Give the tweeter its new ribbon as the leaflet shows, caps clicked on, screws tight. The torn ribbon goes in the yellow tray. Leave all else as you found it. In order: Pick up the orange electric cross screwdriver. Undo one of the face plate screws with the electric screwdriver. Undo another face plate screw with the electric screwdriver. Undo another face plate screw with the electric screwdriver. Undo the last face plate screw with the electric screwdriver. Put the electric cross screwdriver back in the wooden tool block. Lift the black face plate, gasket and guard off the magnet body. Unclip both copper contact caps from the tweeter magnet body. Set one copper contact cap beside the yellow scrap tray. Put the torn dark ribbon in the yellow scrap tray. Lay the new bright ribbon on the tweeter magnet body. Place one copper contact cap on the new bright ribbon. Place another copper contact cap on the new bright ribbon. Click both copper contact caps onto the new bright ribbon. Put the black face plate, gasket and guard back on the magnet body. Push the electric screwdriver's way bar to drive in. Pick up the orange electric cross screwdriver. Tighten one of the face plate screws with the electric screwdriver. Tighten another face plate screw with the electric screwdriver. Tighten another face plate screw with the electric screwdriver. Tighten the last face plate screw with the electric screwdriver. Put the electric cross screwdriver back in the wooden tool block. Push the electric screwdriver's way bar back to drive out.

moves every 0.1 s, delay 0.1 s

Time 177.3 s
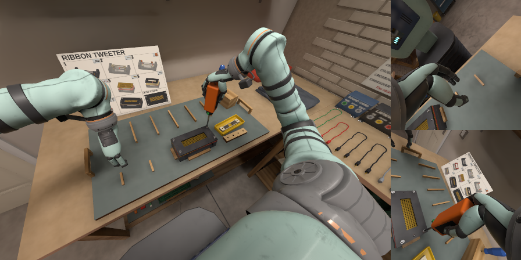C550 R524567346499600502414498551036t511513604i517561605m504562605e595573318 L451591298487597521450475583037t513485604i518436605m503435606e401535255

hold
R501503499
hold
Rt510527493m499486496
hold
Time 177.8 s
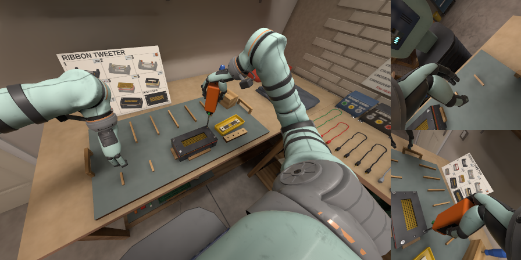C550 R524567346498600501413498550036t505515603i519561605m505565606e595574318 L451591298487597521450475583037t513485604i518436605m503435606e401535255

Rt515527493m498484495
R501502500501500498500
R501499500501494499500t516527493e495504501
R502497500501490499500
R502496499501488499500
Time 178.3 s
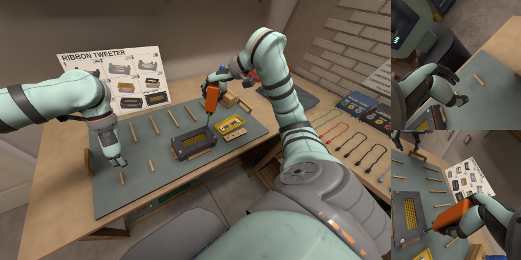C550 R524567346498600501408498540036t509514604i518561605m503563606e593575318 L451591298487597521450476583037t513485604i518436605m503435606e401535255

R501495498500490499500
R500494498500494499500t512528492m500487496
R500492497
R500490497501500500500
R499486497e497494505
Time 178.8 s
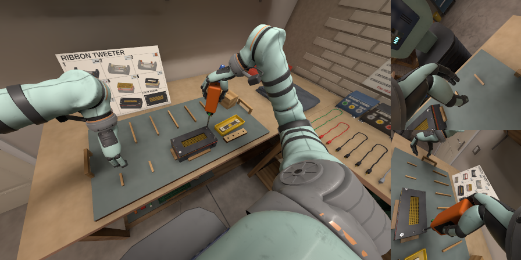C550 R524566346499600502404499528036t514513604i517561605m502562606e593574318 L451591298487597521450476583037t513485604i518436605m503435606e401535254

R498478496t501529492m501489496
R500476490500500500500
R508483480500498500500
R515495473500495501500e514502490
R518499470499494501500e516507486
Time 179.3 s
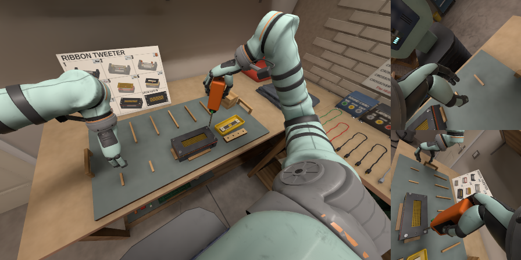C550 R527559339498600503403498524036t514513604i517561605m502561605e597569318 L451591298487597521450475583037t513485604i518436605m503435606e401535255

R515502474499495500500e514506487
R509505483
R503506491499498499500
hold
R500499498
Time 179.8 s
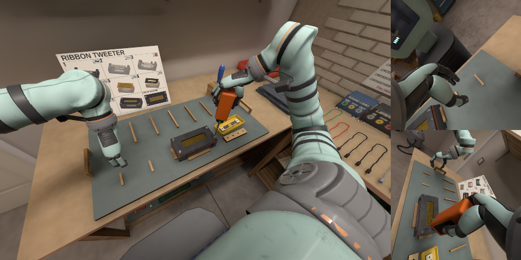C550 R531562331498600502402498519036t514513604i517561605m502561605e601572313 L451591298487597521450476583037t513485604i518436605m503435606e401535255

R500498498500500500500
hold
R500498499
R500500501
R500501502501500499500
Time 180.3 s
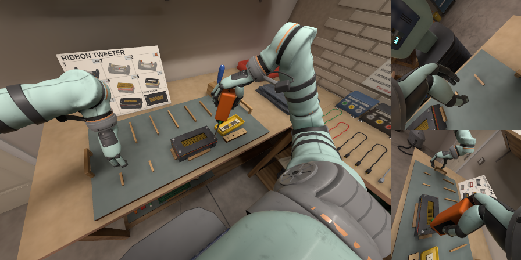C550 R532562332498600502402498519036t514513604i517561605m502561605e601573313 L451591298487597521450475583037t513485604i518436605m503435606e401535255

R500502500
R500502498
R500501498
R499500498
R499500498
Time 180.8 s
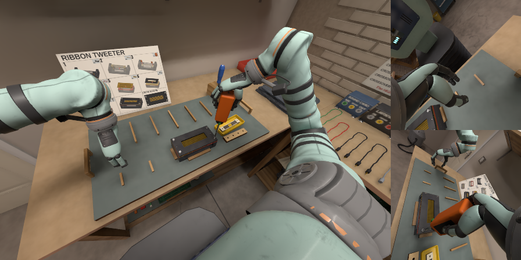C550 R532564332499600502402498519036t514513604i517561605m502561605e601574312 L451591298487597521450475583037t513485604i518436605m503435606e401535255

R500500498
R500499498
hold
hold
R500501498
R500503498
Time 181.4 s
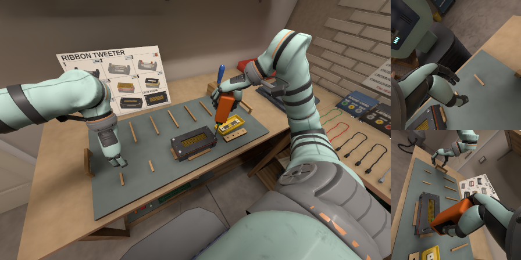C550 R532565332499600502402498519036t514513604i517561605m502561605e601575312 L451591298487597521450475583037t513485604i518436605m503435606e401535255

R500503499
hold
R499503500
hold
R500503499
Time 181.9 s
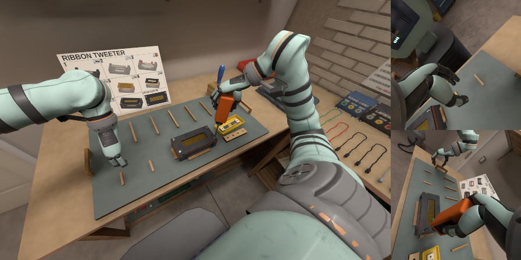C550 R531565333499600502402498519036t514513604i517561605m502561605e601575313 L451591299487597521450475583037t513485604i518436605m503435606e401535255

hold
hold
R500503499
hold
R500503499
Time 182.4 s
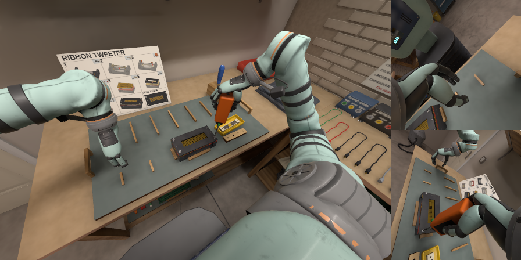C550 R532566332499600502402498519036t514513604i517561605m502561605e601576312 L451591299487597521450475583037t513485604i518436605m503435606e401535255

hold
R500503499
hold
R500503499
hold
